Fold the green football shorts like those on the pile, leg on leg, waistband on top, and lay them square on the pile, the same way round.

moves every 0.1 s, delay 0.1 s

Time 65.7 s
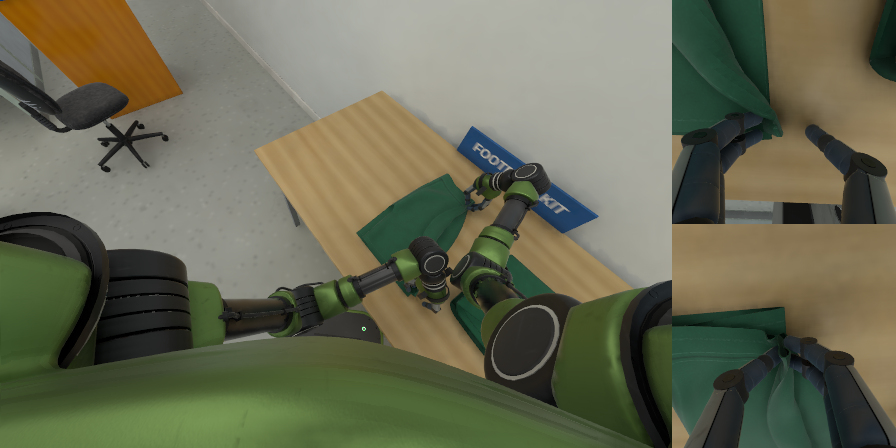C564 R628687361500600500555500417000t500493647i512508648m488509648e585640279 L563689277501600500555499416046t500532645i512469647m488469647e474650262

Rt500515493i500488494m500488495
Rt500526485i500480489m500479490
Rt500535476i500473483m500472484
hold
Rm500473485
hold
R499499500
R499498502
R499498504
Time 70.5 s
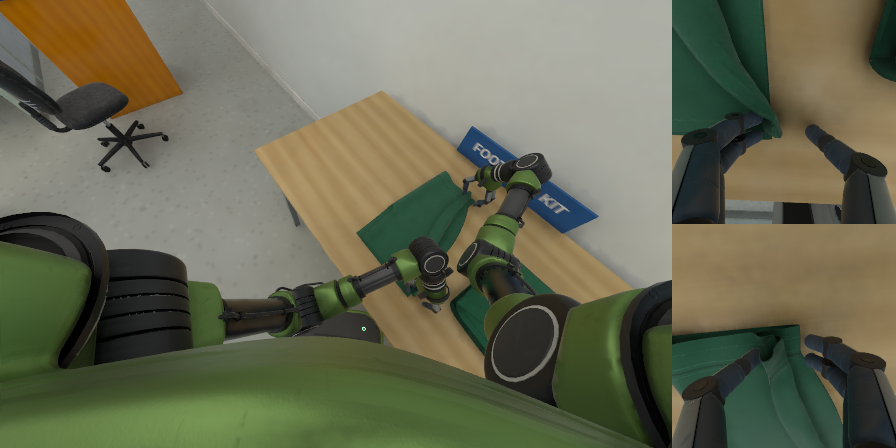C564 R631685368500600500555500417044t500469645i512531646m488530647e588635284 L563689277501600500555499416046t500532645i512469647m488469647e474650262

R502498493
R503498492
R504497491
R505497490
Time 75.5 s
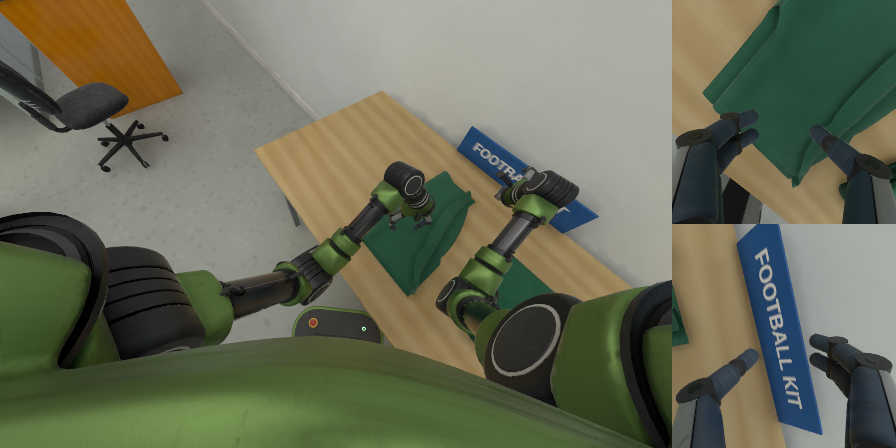C564 R647653362550542576539411523056t500463645i512536646m488536647e575650263 L556669332497600497600502493055t500537645i512464646m488465647e479643282

R476501496489469476500 L505507535501480500500
R474502496489470478500 L505508534501480499500
R471504496488470479500 L505508533501481499500
R468506495487470479500 L504508533502482499500
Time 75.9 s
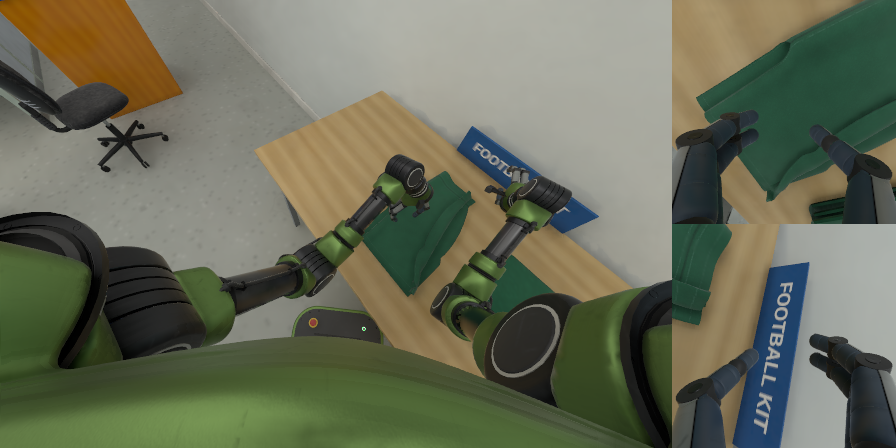C564 R640653362535540584508409540056t500463645i512536646m488536647e572651261 L558671342498600496599503513055t500537645i512464646m488465647e481640286

R466507495487469479500 L503507531502483500500
R463509495487469480500 L503507529503485500500
R461510495486468480500 L502506526503486499500
R459512493485468481500 L502506524503488499500
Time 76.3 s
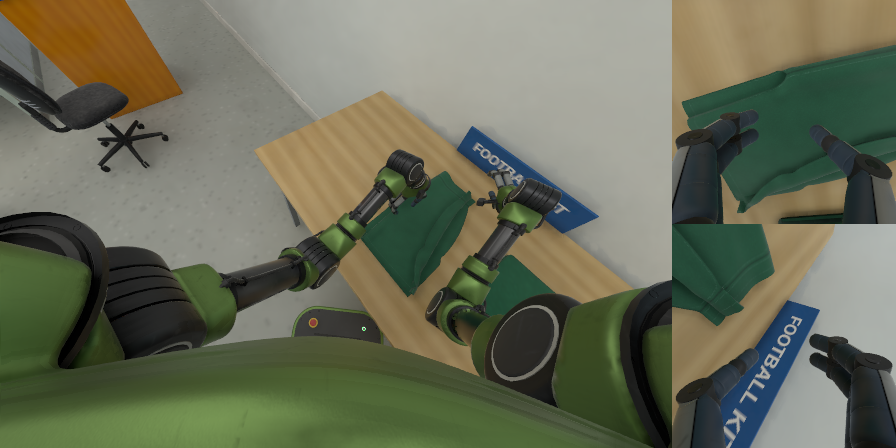C564 R630656361516547587472418549056t500463645i512536646m488536647e569652259 L560673352498600497595503532055t500537645i512464646m488465647e483637290

R458513491485467481500 L501505521502489499500
R457513490484466481500 L500504517502491499500
R457514489484466481500 L500504513502493499500
R457514487484465481500 L500502509
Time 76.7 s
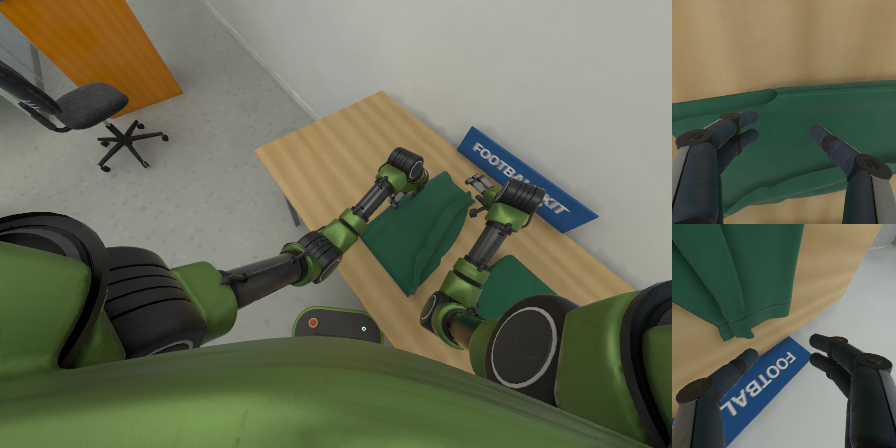C564 R616660359497560580439435546056t500463645i512536646m488536647e565653257 L560676360499600499590501544055t500537645i512464646m488465647e485635292

R458515485483465481500 L500501505501497500500
R460514483483465481500
R461514481482465481500
R463513479482465481500
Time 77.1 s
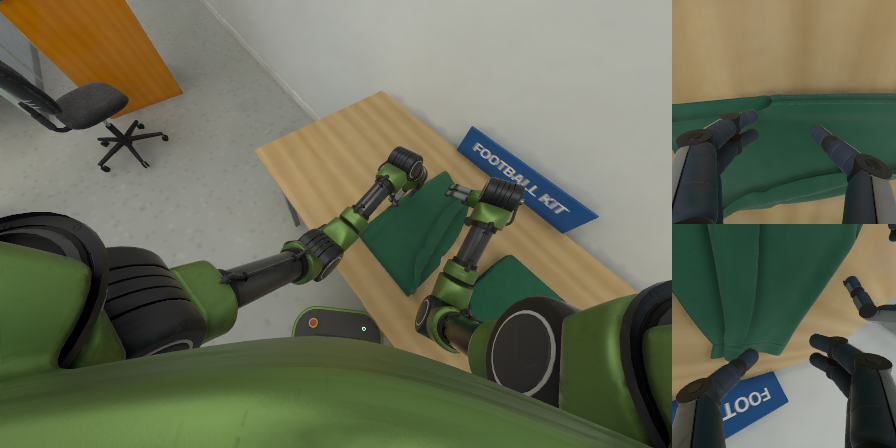C564 R603666354483576563413458527056t500463645i512536646m488536647e561654255 L561676362500600500588500547055t500537645i512464646m488465647e485634293

R465512478482465482500
R469511478482466482500
R473510479483468483500
R477507481484471484500
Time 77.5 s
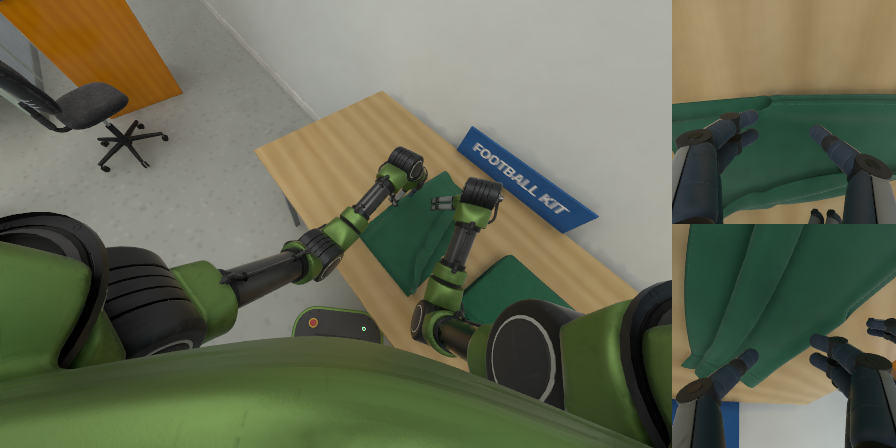C564 R590671347481591536402482493056t500463645i512536646m488536647e557655252 L561676362499600500588500548055t500537645i512464646m488465647e485634293

R480505482485473485500
R484504483487476487500
R486503485488479488500
R489502487490482490500
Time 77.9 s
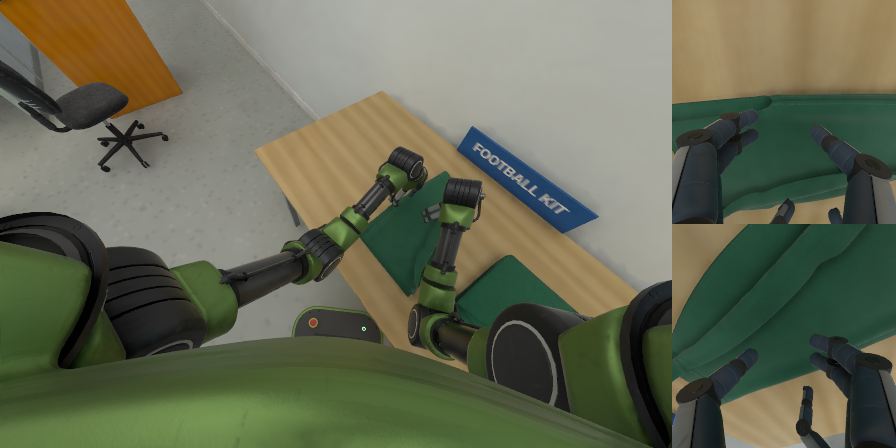C564 R585673341488598517405493469056t500463645i512536646m488536647e556655251 L561676362499600500588500548055t500537645i512464646m488465647e485634293

R491501489491484491500
R493501491493487493500
R494500493494490494500 L499499499
R496500495495493496500
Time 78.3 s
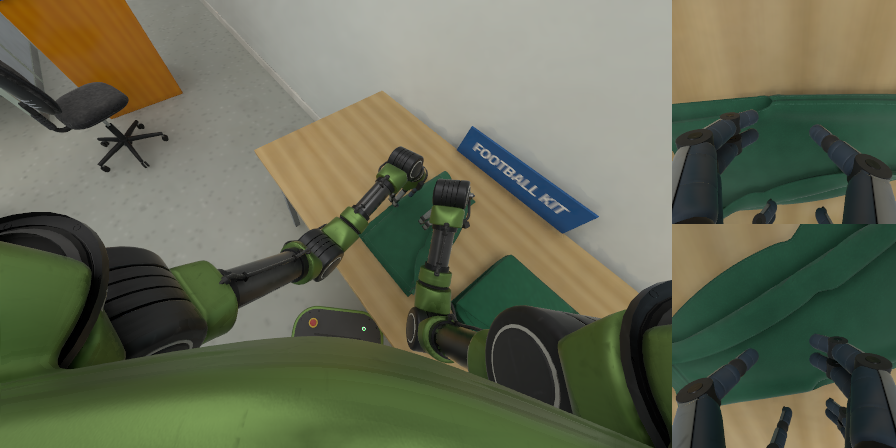C564 R582674337496600505412499452056t500463645i512536646m488536647e555655249 L561676362499600500588500548055t500537645i512464646m488465647e486634293

R497499496496495497500
R498499497498496498500
R498499498
hold
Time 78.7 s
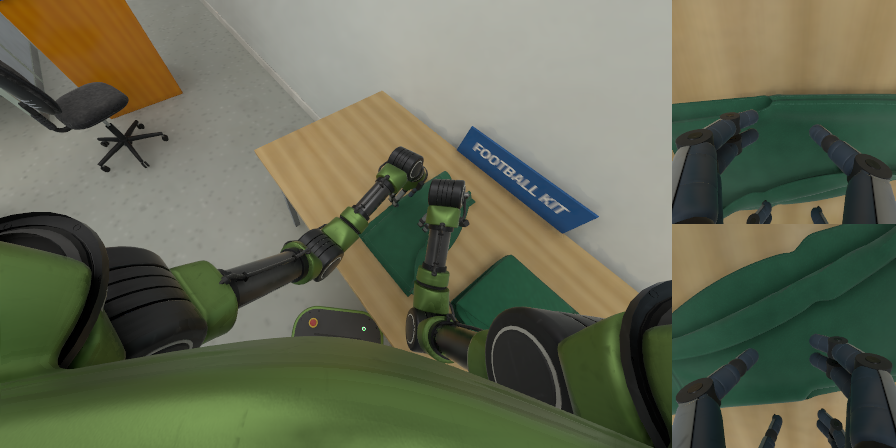C564 R581674336500600500416500446056t500463645i512536646m488536647e554656249 L561676362499600500588500548055t500537645i512464646m488465647e486634293

hold
hold
R498501499 L499500499
R498502498 L500501498
R496506497500499500500 L501504497
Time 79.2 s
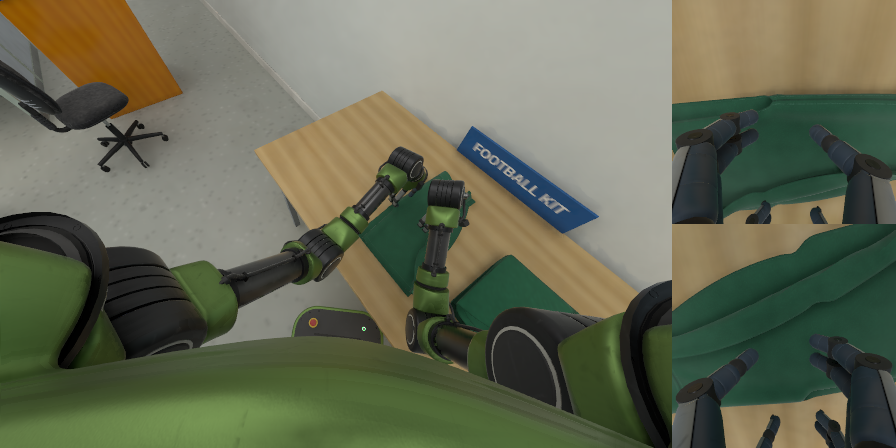C564 R581674336500600500416500445056t500463645i512536646m488536647e554656249 L561677362499600500588500548055t500537645i512464646m488465647e485634293

R495509496 L502507496500499499500
R493513495500498500500 L502510495500498499500
R493516495500497500500 L502512495
R493518495500496500500 L502514495500498499500
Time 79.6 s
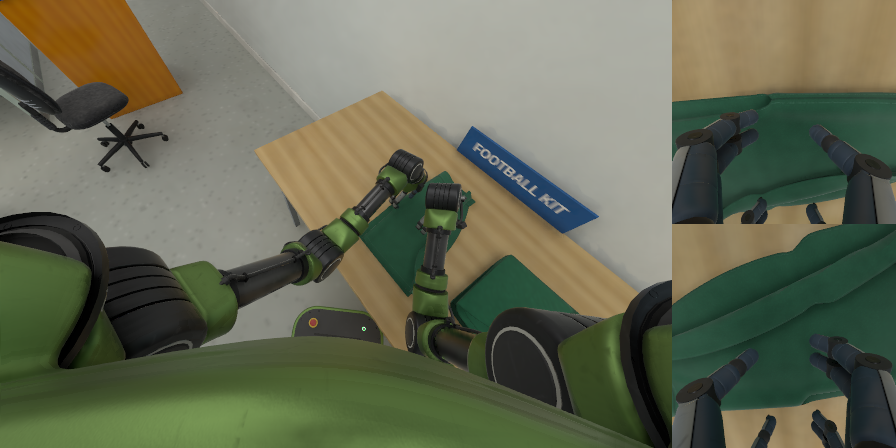C564 R580677335500600500417500444056t500463645i512536646m488536647e554656246 L562679361500600500587500549055t500537645i512464646m488465647e485635292

R494518496 L502514496
R495518496500497500500 L502515497
R495517497 L501514497500499500500
R496515497 L501513498
